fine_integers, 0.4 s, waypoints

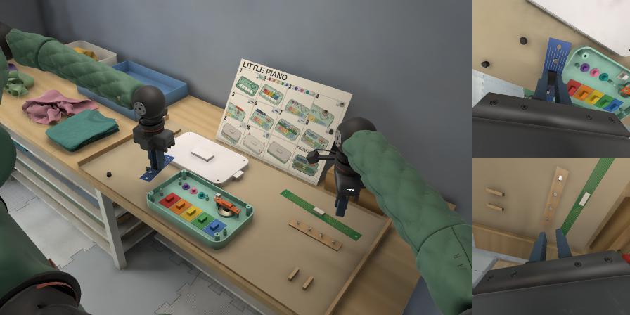R 736 -314 130, 0 0 -100, 82 58 0, 20. L 571 199 91, 0 0 -100, 28 -96 0, 15. Camera 33 -596 802, 60 54 -59, 67 -74 1
73607,-31440,13047,14470,27862,10,1974,57054,19899,9071,-31079,-4441,11,1474

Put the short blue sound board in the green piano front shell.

73622,-31451,13032,14471,27872,27,1974,58058,17020,9134,-31310,2763,71,0
